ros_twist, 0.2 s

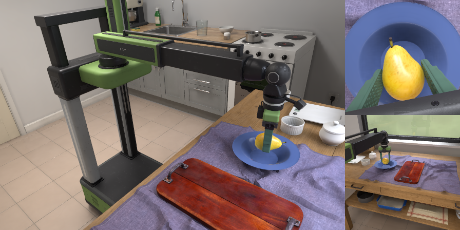R 905 -28 74, 0 0 -100, 27 -96 0, 65. Camera 1138 -790 614, -58 66 -48, 77 63 -6

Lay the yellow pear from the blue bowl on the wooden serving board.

twist: {linear: {x: 0.000, y: 0.000, z: 0.099}, angular: {x: 0.00, y: 0.00, z: 0.00}}
gripper: {position: 0.064}
